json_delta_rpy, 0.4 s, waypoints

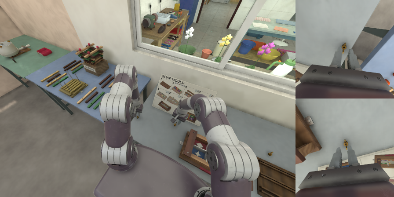R 467 29 55, -1 0 -100, 14 99 0, 22. L 384 336 41, 0 -1 -100, -25 97 -1, 22. Base. Camera 11 39 839, 55 29 -78, 47 -88 0

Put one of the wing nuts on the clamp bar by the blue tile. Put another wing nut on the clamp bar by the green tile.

{"right": {"position": {"x": 0.5, "y": 2.9, "z": -13.8}, "rotation": {"roll": 0.2, "pitch": -0.1, "yaw": -0.1}}, "left": {"position": {"x": 0.0, "y": 0.2, "z": -0.1}, "rotation": {"roll": 0.3, "pitch": -0.2, "yaw": 0.0}}, "base": {"forward": 0.0, "left": -0.1, "turn_left": 0.0}}
